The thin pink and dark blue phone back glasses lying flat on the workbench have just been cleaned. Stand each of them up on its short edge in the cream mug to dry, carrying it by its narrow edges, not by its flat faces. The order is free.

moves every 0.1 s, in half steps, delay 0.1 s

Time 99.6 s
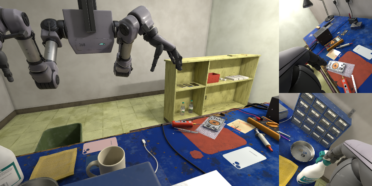C520 R393522354500600500531500405096t515488623i526605624m505606625r484606622l460602603e381538424 L529522398501600493401501489096t515512623i526395624m505394625r484394622l460398603e476530449

hold
B501504504
B503513513
B505526525
B506539537
B507549547
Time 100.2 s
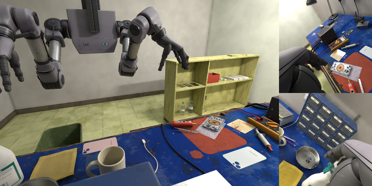C520 R408522353500600500536500407096t515488623i526605624m505606625r484606622l460602603e390538423 L542522405502600493401501483096t515512623i526395624m505394625r484394622l460398603e483530452

B509556554
B509560558
B509561558
B509559557
B508554552
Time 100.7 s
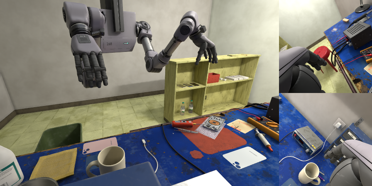C520 R473522362500600500555500416096t515488623i526605624m505606625r484606622l460602603e438538426 L593522440503600494407501463096t515512623i526395624m505394625r484394622l460398603e524530473

B507547546
B506537536
B504525525
B502512512
hold
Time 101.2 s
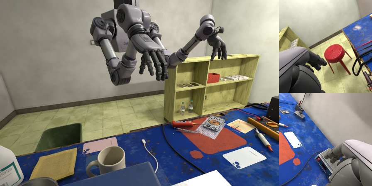C520 R514522375500600500566500425096t515488623i526605624m505606625r484606622l460602603e473538434 L622522470504600494413501451096t515512623i526395624m505394625r484394622l460398603e551530495

hold
hold
hold
hold
hold
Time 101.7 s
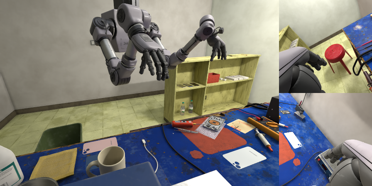C520 R513522375500600500566500425096t515488623i526605624m505606625r484606622l460602603e474538435 L621522469504600494413501450096t515512623i526395624m505394625r484394622l460398603e551530495

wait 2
Rm500490500r500497501
Rm500466493r502477499l503488505
Rm500445471r505443480l509458503
Ri500499500m500452457r504441455l512439479
Rm500474462r502463450l509453455
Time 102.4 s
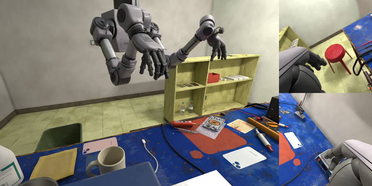C520 R513522375500600500566500425084t515488623i526605624m505569616r487576619l464585609e474538435 L621522469504600494413501450096t515512623i526395624m505394625r484394622l460398603e551530495

Rl503480457
Ri500501500m500498493
Rm500500495r500500495l500500493
R496502498498500501500t500502501i499493501r500501496l500500497
R482508492495504507500t500506501i499489501
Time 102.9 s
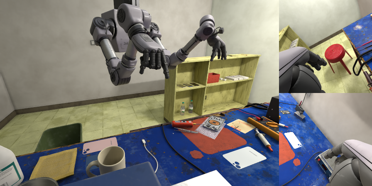C520 R513522375500600500566500425072t515488623i526606624m505543577r489539569l473538561e474538435 L621522469504600494413501450096t515512623i526395624m505394625r484394622l460398603e551530495

R467518484492508512500t500509501i499488500
R459534477489512518500t500511501i499490498
R455552476487514522500t500511501i500495500
R455568478484516524500i500496497
R453580477481516527500t500504496
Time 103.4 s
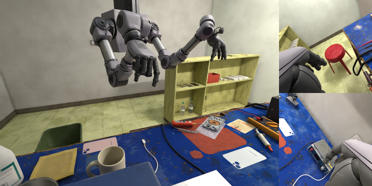C520 R504529370487599493559502420050t515501626i524589625m505544575r489540566l473538560e470542437 L621522469504600494413501450096t515512623i526395624m505394625r484394622l460398603e551530495

R458586479482516529500t500501499
R459592477482518529500t500502496i500500499
R463592479481518527500t500504500i500496500m500500499l500500499
R465596480480518528500t500500499i500501501l500500499
R467594484480518528500t500500499i500501500l500499500
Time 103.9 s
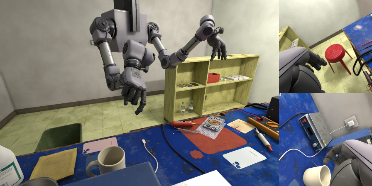C520 R491552363461590481545501411043t515506622i524586622m505544574r489540566l473538560e464551451 L621522469504600494413501450096t515512623i526395624m505394625r484394622l460398603e551530495

R470594484482518529500t500499498l500500501
R473592484482516529500m500500501
R477586486481516527500
R484570490484514522500
R489550494488510516500
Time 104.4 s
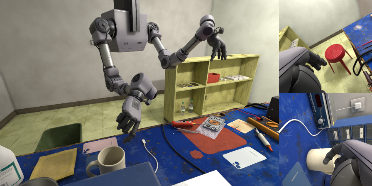C520 R482577359435572476530496405044t515506621i524586622m505544574r489540566l473538560e461554458 L621522469504600494413501450096t515512623i526395624m505394625r484394622l460398603e551530495

R493530495491508514500
R497518497494504508500
R500508500497502503500
R500502500
hold
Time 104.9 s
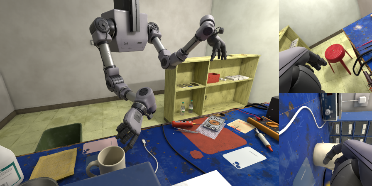C520 R480584358426563475524491403044t515506621i524586622m505544575r489540566l473538560e462554457 L621522469504600494413501450096t515512623i526395624m505394625r484394622l460398603e551530495

hold
hold
hold
R497500500
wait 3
R499510496
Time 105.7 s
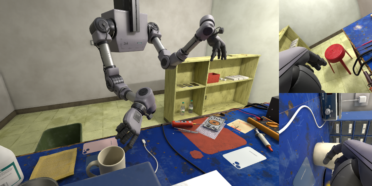C520 R480584357426563476524491403044t515506621i524586622m505544575r489540566l473538560e461554457 L621522469504600494413501450096t515512623i526395624m505394625r484394622l460398603e551530495

R495520491
R495526488500502500500
R496530490
R498526494
R499520498
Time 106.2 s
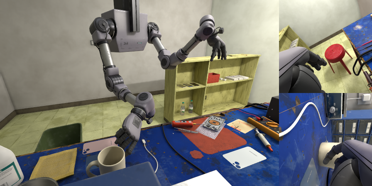C520 R479590355426563476523491403044t515506621i524586622m505544575r489540566l473538560e462553455 L621522469504600494413501450096t515512623i526395624m505394625r484394622l460398603e551530495

R500512500
hold
hold
hold
R500502500
R500506500
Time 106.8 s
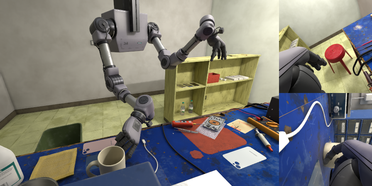C520 R479592355426563476523491403044t515506621i524586622m505544575r489540566l473538560e462553455 L621522469504600494413501450096t515512623i526395624m505394625r484394622l460398603e551530495

R500508500
R500510500
R500512500
R500512500
R498500501
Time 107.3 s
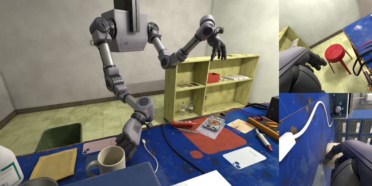C520 R479594355426563476523491403044t514506621i524585622m505544575r489540566l473538560e462553454 L621522469504600494413501450096t515512623i526395624m505394625r484394622l460398603e551530495

Rt502501500
hold
R500500500
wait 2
R500506500501500502500t501503495i500497495
R500512500t501505493i500495493
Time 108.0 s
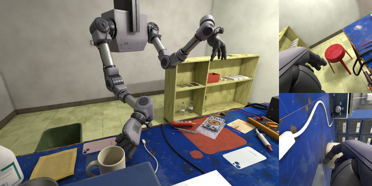C520 R479594355426563476523491403043t515507620i524586622m505544575r489540566l473538560e462553454 L621522469504600494413501450096t515512623i526395624m505394625r484394622l460398603e551530495

R498514501i500495493
R500514503t500505493i500494493
R501512504t500503500i500495500m500500499l500500499
R501512504t501506500i500492500m500500497r500500497l500500497
R501510504t501507501
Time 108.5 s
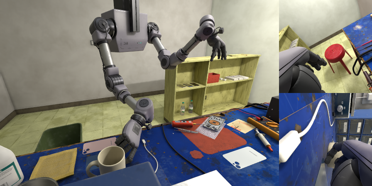C520 R479595354426563476523491403037t515511613i524582613m505544574r489540566l473538559e462553454 L621522469504600494413501450096t515512623i526395624m505394625r484394622l460398603e551530495

R500508506t501508499m500500497r500500497l500500497
R498498507m500500497r500500497l500500498
R500486506t502508498m500500497l500500498
R498470501m500500497r500500497l500500498
R496458498
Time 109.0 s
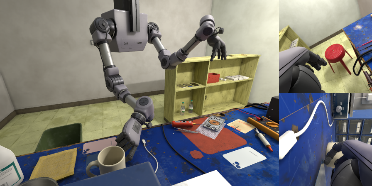C520 R479593355426563477523492403036t515512613i524582615m505544569r489540561l473538555e462553454 L621522470504600494413501450096t515512623i526395624m505394625r484394622l460398603e551530495

R493452498t501507499i499492498m500500497r500501497l500501498
R492450497
R490452495m500500497r500501498l500501498
R490460495
R493478498m500501498r500501498l500501498
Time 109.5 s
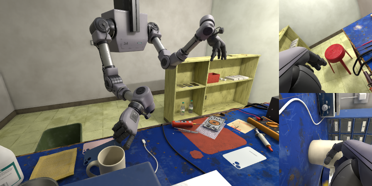C520 R477581354426563477523492403036t515512613i524582614m505544565r488542557l473539552e460553455 L621522469504600494413501450096t515512623i526395624m505394625r484394622l460398603e551530495

hold
hold
hold
hold
hold
R502500499
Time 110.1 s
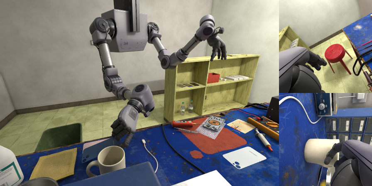C520 R476579354426563477523492403037t515512613i524582614m505545563r488542555l472540551e460553454 L621522469504600494413501450096t515512623i526395624m505394625r484394622l460398603e551530495

R503500500
hold
hold
hold
R500482506502500493500
R498462513504500486500
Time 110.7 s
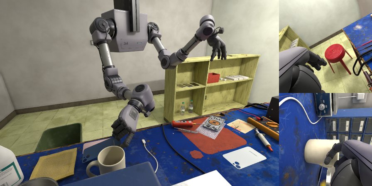C520 R476579354426563477523492403037t515512613i524582614m505545563r488542555l472540551e460553454 L621522469504600494413501450096t515512623i526395624m505394625r484394622l460398603e551530495

R495448512506500479500
R495444510509500474500
R495440504511500470500
R496438498511500467500
R496438493511500464500
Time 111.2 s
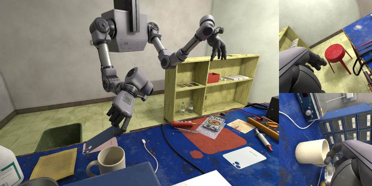C520 R476566357441578481522493403037t515512613i524582614m505545563r488542555l472540551e456554453 L621522469504600494413501450096t515512623i526395624m505394625r484394622l460398603e551530495

R496442490511500464500
R495450485511502467500
R494452484511502464500
R494454481511500464500
R494460478511500464500
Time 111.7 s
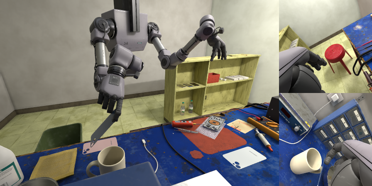C520 R476552355470595490520496402037t515512613i524582614m505545563r488542555l472540551e447549440 L621522469504600494413501450096t515512623i526395624m505394625r484394622l460398603e551530495

R496464477511500464500
R496464474511500464500
R496468471511500464500
R497472469510500462500
R495478467510500462500
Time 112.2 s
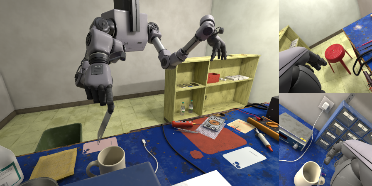C520 R476542348503600500519499402037t515512613i524582614m505545563r488542555l472540551e427539427 L621522469504600494413501450096t515512623i526395624m505394625r484394622l460398603e551530495

R495482464511500464500
R496488459511500464500
R497494457508500464500
R496504459508500467500
R497510460506500473500
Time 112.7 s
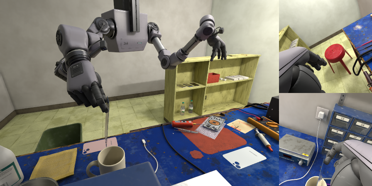C520 R477538339535593510520503402037t515512613i524582614m505545563r488542555l472540551e410526420 L621522469504600494413501450096t515512623i526395624m505394625r484394622l460398603e551530495

R500512466504500480500
R500514476502500487500
R499510487500502494500
hold
hold
